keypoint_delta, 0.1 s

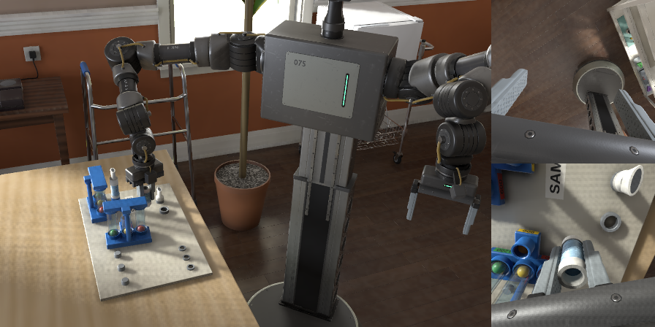R -281 996 1421, 0 100 0, 75 0 66, 26. L 454 713 962, 0 100 0, -92 0 39, 110. Base. Camera 1091, 2 52 86, 100 -4 0

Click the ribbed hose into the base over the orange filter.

R467492469501500514497500485 L500500500 B500500500
